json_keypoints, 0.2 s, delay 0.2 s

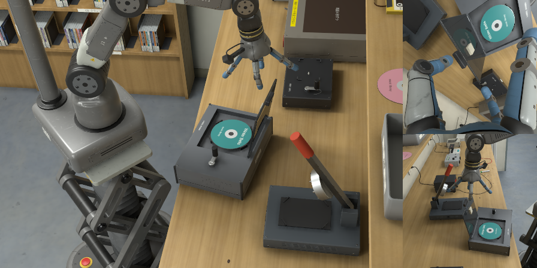R 379 -276 306, 10 -11 -99, 66 75 -2, 68, tips 0 -43 123, 92 0 112, 0 38 124, -92 0 112. Camera -391 -1260 1364, 35 61 -71, 82 -57 -9
{"arm": {"points": [367.5, -263.0, 425.3, 350.2, -308.6, 307.2, 407.9, -242.7, 305.8], "thumb": [0.0, -43.3, 123.3], "index": [92.4, 0.0, 111.9], "middle": [0.0, 37.7, 123.5], "ring": [-92.4, 0.0, 111.9]}}

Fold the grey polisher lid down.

{"arm": {"points": [367.8, -279.9, 404.9, 356.1, -315.9, 287.1, 405.9, -281.9, 287.2], "thumb": [0.0, -35.8, 122.3], "index": [95.8, 0.0, 108.6], "middle": [0.0, 29.9, 122.5], "ring": [-95.8, 0.0, 108.6]}}
